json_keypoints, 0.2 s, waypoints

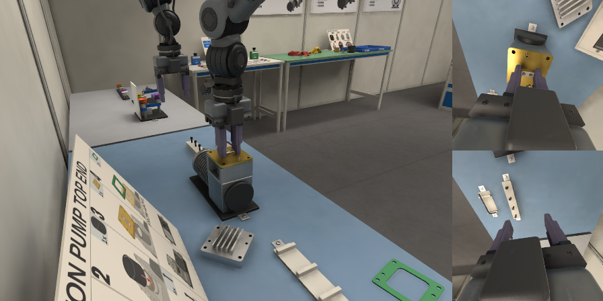R 301 -305 222, 0 0 -100, 93 -37 0, 68. L 390 -4 153, 0 -1 -100, 93 -38 0, 27. Base. Camera 854 408 434, -67 -61 -42, -66 75 -3
{"right": {"points": [300.7, -305.1, 342.3, 260.0, -288.5, 222.3, 341.6, -321.2, 222.3]}, "left": {"points": [390.4, -2.3, 272.8, 411.8, -12.4, 152.8, 368.0, 5.4, 152.8]}, "base": [0.0, 0.0, 0.000]}

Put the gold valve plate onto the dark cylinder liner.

{"right": {"points": [300.8, -305.1, 342.6, 260.1, -288.5, 222.6, 341.7, -321.2, 222.6]}, "left": {"points": [391.3, -2.1, 269.8, 400.3, -7.2, 149.8, 381.5, 0.4, 149.8]}, "base": [0.1, 0.0, 0.000]}
